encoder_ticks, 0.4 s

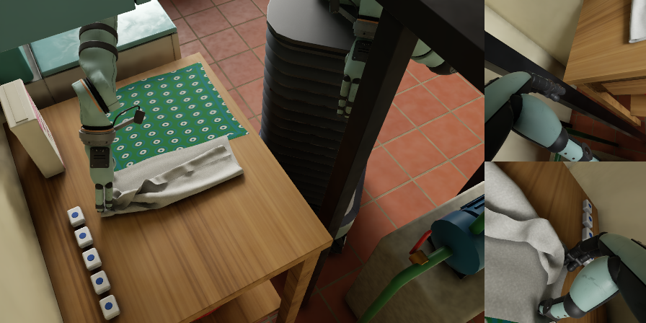R joints 31 56 -39 80 61 -43 13, 550 -366 13, 9 -15 -98, 92 39 3, 52, tips 13 7 104, 17 71 106, 3 72 105. L joints 8 5 -53 143 88 153 154, 275 51 145, 0 0 -100, -100 0 0, 81, tips 13 10 103, 18 -89 104, 3 -89 105. Torso joints 258. Camera 904 21 783, -54 -16 -83, -28 96 0
2404,2680,1609,2962,2745,1558,2193,52,13,7,104,17,71,106,3,72,105,2142,2106,1450,3672,3045,3785,3802,81,13,10,103,18,-89,104,3,-89,105,258

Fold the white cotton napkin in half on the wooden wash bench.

2410,2676,1605,2953,2753,1558,2184,72,13,-4,103,18,83,105,3,77,105,2141,2104,1449,3672,3042,3785,3800,81,13,10,103,18,-89,104,3,-89,105,258
